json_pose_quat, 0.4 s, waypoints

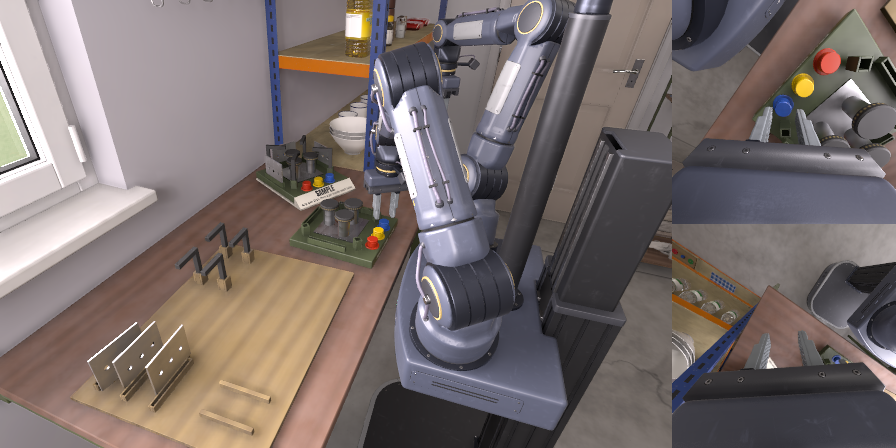R 191 -484 1114, 0 0 -100, -58 82 0, 40. L 267 -195 933, 0 0 -100, 85 53 0, 33. Base. Camera 112 713 1482, 26 -80 -54, -95 -31 2
{"right": {"position": [0.191, -0.484, 1.114], "rotation": [0.000, -0.303, 0.953, 0.001], "gripper": 0.040}, "left": {"position": [0.267, -0.195, 0.933], "rotation": [0.000, 0.483, 0.876, 0.001], "gripper": 0.033}, "base": [0.000, 0.000, 0.000]}

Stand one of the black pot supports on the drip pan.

{"right": {"position": [0.191, -0.484, 1.113]}, "left": {"position": [0.286, -0.179, 0.973], "rotation": [-0.001, 0.316, 0.949, 0.001], "gripper": 0.027}}
